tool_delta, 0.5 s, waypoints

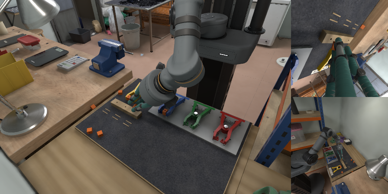R -71 451 486, -52 75 40, -76 -19 -62, 21. Base. Camera 529, -4 65 76, 100 7 0

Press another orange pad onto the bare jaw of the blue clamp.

R582475476485466526488 B500500500
